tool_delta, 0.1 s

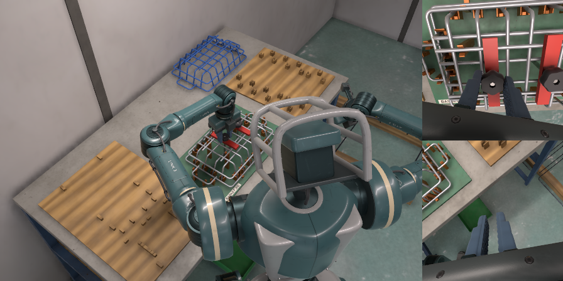R 402 1105 1006, -22 87 45, 90 0 43, 14. L 18 1168 997, 0 100 0, 81 0 59, 32. Base. Camera 1290, -2 77 64, 100 3 0

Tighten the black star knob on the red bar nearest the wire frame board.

R500500500 L500500499500500547469
